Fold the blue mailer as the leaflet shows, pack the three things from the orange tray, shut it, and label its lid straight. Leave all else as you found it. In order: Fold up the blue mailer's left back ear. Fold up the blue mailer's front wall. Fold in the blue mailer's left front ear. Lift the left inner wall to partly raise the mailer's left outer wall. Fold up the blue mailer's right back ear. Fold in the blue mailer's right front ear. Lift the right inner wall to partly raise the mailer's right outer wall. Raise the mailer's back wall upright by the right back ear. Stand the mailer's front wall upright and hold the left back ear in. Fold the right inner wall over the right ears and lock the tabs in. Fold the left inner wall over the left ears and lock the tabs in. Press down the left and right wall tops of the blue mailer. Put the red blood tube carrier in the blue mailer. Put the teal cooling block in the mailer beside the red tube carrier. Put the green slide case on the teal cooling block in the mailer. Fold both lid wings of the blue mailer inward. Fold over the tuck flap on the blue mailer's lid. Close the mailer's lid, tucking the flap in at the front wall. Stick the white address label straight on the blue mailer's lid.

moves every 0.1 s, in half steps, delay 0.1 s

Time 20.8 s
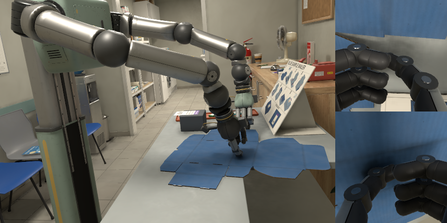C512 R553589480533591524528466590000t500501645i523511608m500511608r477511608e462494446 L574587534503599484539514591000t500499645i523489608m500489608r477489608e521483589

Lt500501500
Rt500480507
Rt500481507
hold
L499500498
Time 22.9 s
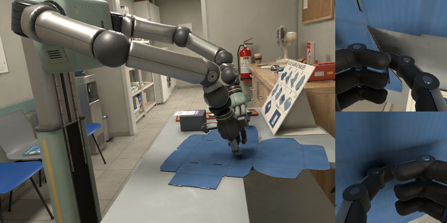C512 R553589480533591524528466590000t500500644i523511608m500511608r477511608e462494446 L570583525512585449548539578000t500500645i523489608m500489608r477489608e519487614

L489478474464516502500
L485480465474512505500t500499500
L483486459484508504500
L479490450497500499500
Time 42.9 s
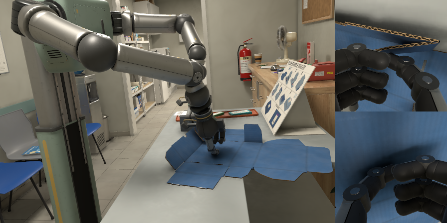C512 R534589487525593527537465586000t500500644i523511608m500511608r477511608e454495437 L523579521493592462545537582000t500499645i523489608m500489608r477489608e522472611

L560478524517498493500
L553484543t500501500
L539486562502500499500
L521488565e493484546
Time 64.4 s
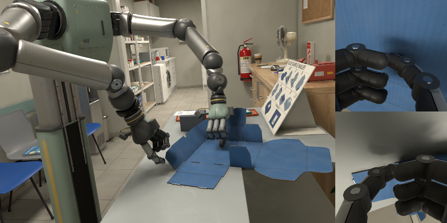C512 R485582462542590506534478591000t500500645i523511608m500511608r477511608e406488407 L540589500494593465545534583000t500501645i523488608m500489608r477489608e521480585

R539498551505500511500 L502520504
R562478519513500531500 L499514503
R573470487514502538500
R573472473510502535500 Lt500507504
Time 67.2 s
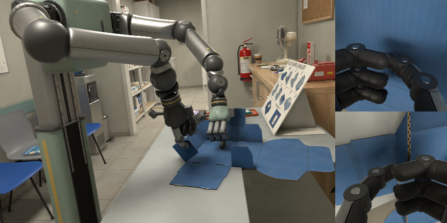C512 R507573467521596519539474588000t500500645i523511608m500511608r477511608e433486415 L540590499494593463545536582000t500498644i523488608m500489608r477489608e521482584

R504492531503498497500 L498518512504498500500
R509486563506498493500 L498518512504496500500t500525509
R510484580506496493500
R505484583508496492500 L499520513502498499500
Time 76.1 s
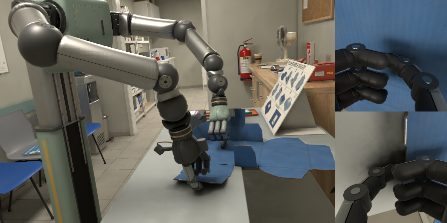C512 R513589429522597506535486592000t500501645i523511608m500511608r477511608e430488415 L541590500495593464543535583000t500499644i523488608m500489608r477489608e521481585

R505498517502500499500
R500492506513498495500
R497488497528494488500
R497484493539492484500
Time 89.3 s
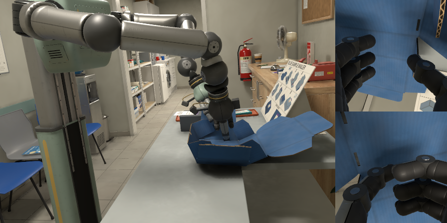C512 R541571472515595529510469595000t500500645i523511608m500511608r477511608e459483437 L542568511537587468527523594040t500530645i523472647m500472646r477472647e523472601

L496516445488502559500
L499508468492502538500
L499502492
L497500503499500503500
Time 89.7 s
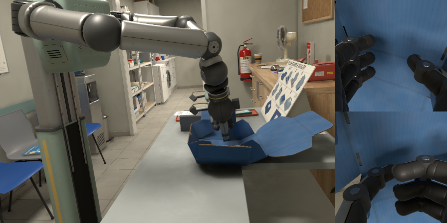C512 R541571471515594529510469595000t500500645i523511608m500511608r477511608e459483437 L541570501505592462517537591040t500530645i523472647m500472646r477472647e523475597

hold
L498498501
hold
hold
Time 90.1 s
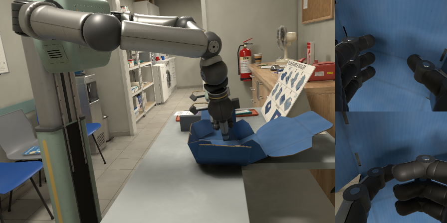C512 R541571472515594529510469595000t500500645i523511608m500511608r477511608e460483437 L541570501505592461517537591040t500530645i523472647m500472646r477472647e523476597

L498500501
R496496502 L498500501
hold
hold
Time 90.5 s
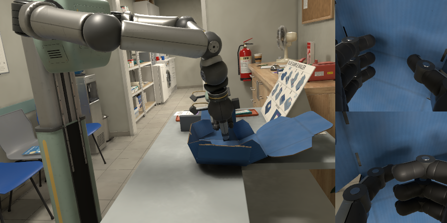C512 R541571472515594529510469595000t500500645i523511608m500511608r477511608e459483437 L541571501505592461517537591040t500530645i523472647m500472646r477472647e523476597

R496498502
hold
Lt500496501i500501501m500501501r500501501
L498498501t500479503i500500505m500507503r500500505
Lt500458499i500511507m500512508r500512507
Lt500442488i500517507m500514507r500517507
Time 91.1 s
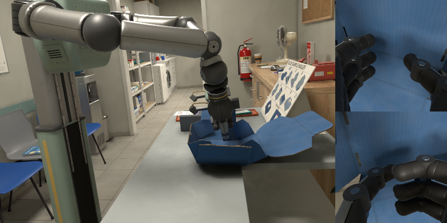C512 R541571472515594529510469595000t500500645i523511608m500511608r477511608e459483437 L541571501505592462517537591028t500521648i523472650m500475649r477472650e523476596

Lt500448483i500517504m500513504r500517504
Lm500509501
Lt500478487i500507499m500511500r500507499
Lt500490493i500505499m500508500r500505498
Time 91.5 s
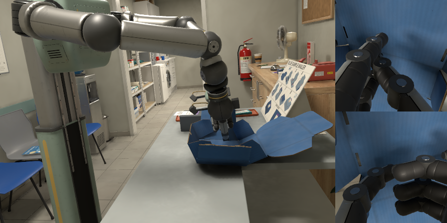C512 R541571472515594529510469595000t500500645i523511608m500511608r477511608e459483437 L541571501505592462517537591000t500479643i523489656m500469657r477489656e523476596

Lt500495495i500509492m500522491r500509492
L498498501t500508500i500505476m500525475r500504476
Lt500516500i500501460m500522458r500500461
Lt500520501i500490463m500514457r500490463
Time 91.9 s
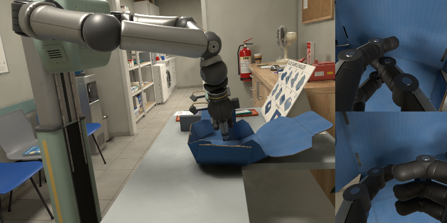C512 R540571472515594529510469595000t500500645i523511608m500511608r477511608e459483437 L541571501505592462517537591000t500482642i523501640m500473649r477500639e523476596

Lt500517503m500517464
Lt500507500m500507482
Lt500506501i500496497m500499497r500496497
Lm500499498
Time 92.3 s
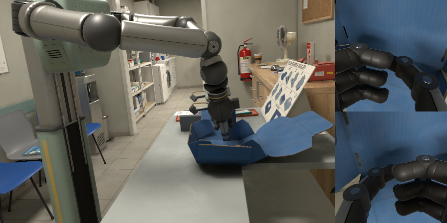C512 R541571472515594529510469595000t500500645i523511608m500511608r477511608e459483437 L541571501505592461517537591000t500497642i523491609m500488611r477490609e523476596

R497514499 L498516501
R497544497 L497550499t500501501m500501498
R496566495 L497572499t500500501m500501499
R498570494 L497578499m500501499
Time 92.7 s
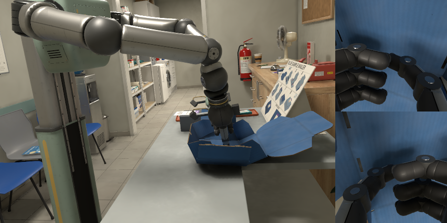C512 R540578471515594529510469595000t500500645i523511608m500511608r477511608e460485438 L541578501504592462517537591000t500501644i523489608m500487609r477489608e522479595

R497560497 L496566500
R496540500497498499500 L496546502t500499501m500501499
R496520502 L496526502e495512489
Lt500500501
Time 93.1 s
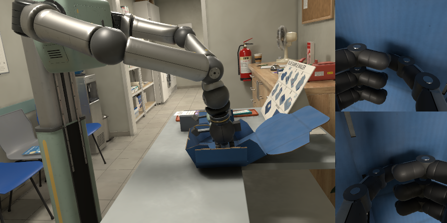C512 R541589470515595529509470595000t500501644i523511608m500511608r477511608e461491443 L541590500505592461517537591000t500498644i523489608m500488609r477489608e520487592

Lt500503502
Lt500504503
Rt500497502 Lt500505503
R497504503 Lt500506504
R497506503t500496503 L497508499t500507504
R495506504500502500500t500495503 L496508500
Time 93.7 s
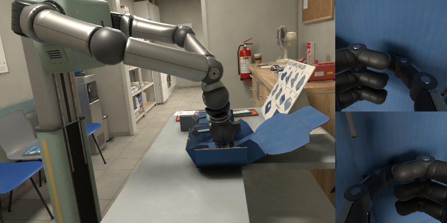C512 R541589470515595528509470595000t500503643i523511608m500511608r477511608e461492444 L541591500505592461517537591000t500497643i523489608m500489608r477489608e520487592

R492506506500504500500 L494508502501502502500t500508504
R486508508501506502500t500494503e491502493 L493508503501506502500t500509505
R479508511501510502500t500494504e485504485 L492508506500512500500
R471506512500516500500t500493504 L487508510500516500500t500510505
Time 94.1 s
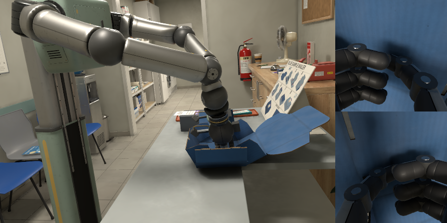C512 R540589471516595528512470595000t500503643i523511608m500511608r477511608e460492442 L541591501504592461519538591000t500497643i523489608m500489608r477489608e520487592

R463506516500518500500t500492505 L484510513503518501500t500511505
R461506516500520500500t500491505 L485508515503520501500t500512505
R463506516499520503500 L485508517503520501500t500513506
R466508517499518503500t500491505 L487510516503518501500t500513506
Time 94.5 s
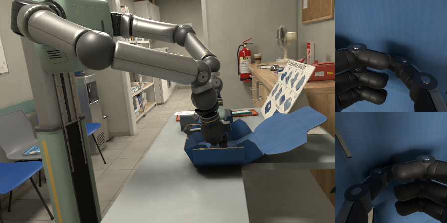C512 R535589473521594526524469592000t500502644i523511608m500511608r477511608e453494435 L539591502499592460530538587000t500497643i523489608m500489608r477489608e521486592

R469508515499516503500t500490505 L489510515503516501500t500513506
R472508512501512502500 L490510513503514501500t500514506
R478508509501508502500 L492510512502510499500t500515506
R485508506499504503500t500489505 L495510509502506499500t500515507
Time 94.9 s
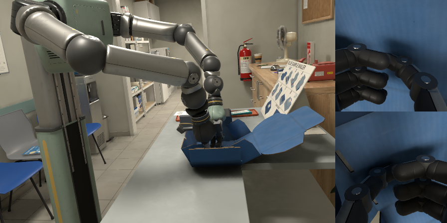C512 R529589476523594524535469589000t500502644i523511608m500511608r477511608e448496431 L537590503494592461541538583000t500497644i523489608m500489608r477489608e521485593

Lt500516507
hold
Rt500489505 Lt500516507
hold
Rt500488505 Lt500517507
R492510501498502501500 L498512510503500501500 B500498501
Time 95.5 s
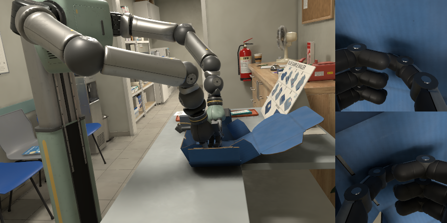C512 R528589477524594523537469588000t500501645i523511608m500511608r477511608e448497431 L537590504493592461543538582000t500498644i523489608m500489608r477489608e521484593

Lt500517507 B500497503
L497512508503502501500t500518507 B500495505
R490510502499502503500 B500493506
R490510502t500488505 L498512510504504498500t500518507 B501492508
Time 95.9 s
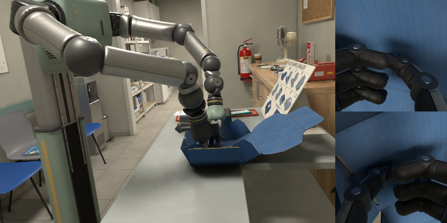C512 R529589477524594523537469588000t500501645i523511608m500511608r477511608e448497430 L537590503493592461543539582000t500499644i523489608m500489608r477489608e520485592

R489510500499504503500 Lt500518507 B501490509
R490510502 L498512510503504501500t500519507 B500489510
R490510502499504503500t500488505 L499512509503504501500 B500488511
R487510501498506501500 L498512510503506501500 B501487513
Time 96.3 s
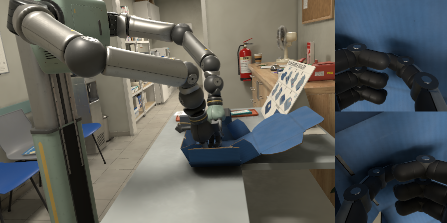C512 R529589477524594523536469588000t500501645i523511608m500511608r477511608e449497427 L537590503493592461543538582000t500499644i523489608m500489608r477489608e518484591

R488510503498506501500 L498514512503506501500t500519507 B501486514
R488510503499506503500 L500514511504504498500 B501485514
R488510503499506503500t500487505 L498514512504506498500 B500484514
R488510503499506503500 L500514511503506501500 B500484515
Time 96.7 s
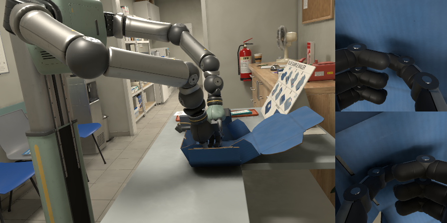C512 R529589477524594523537469588000t500500645i523511608m500511608r477511608e452498423 L537590503493592461543538582000t500499645i523489608m500489608r477489608e514484590

R487510501499506503500 L498514512503506501500 B501484515
R487510501499506503500 L498514512504506500500 B501484515
R487510501498504501500 L498514512503506501500 B501484515
R487510501498506501500 L498514512502506499500t500520508 B501484515
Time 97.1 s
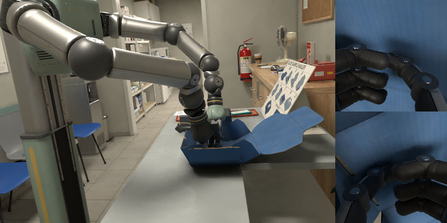C512 R528589477524594524537469588000t500500644i523511608m500511608r477511608e454498418 L537590503493592461543538582000t500499645i523489608m500489608r477489608e510483587

R487510501499506503500 B501484515
R489510500499506503500 L500514511504504500500 B500485514
R489510500t500488506 L500514511503506501500 B500486513
R489510500498504501500 L498514510503506501500 B501487512
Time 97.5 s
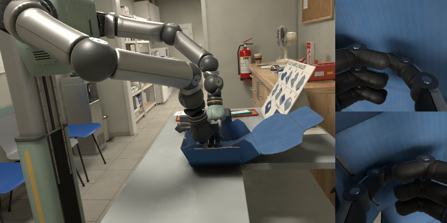C512 R528589477524594524536468588000t500500644i523511608m500511608r477511608e458499413 L537590503493592461543538582000t500500645i523489608m500489608r477489608e505483584

R489510500496504502500 B501488511
R492510501499504503500 L498514510504502500500 B500489510
R492510501499504503500 L498514510504504498500 B500491509
R491510499 L498514510502504499500 B501493507
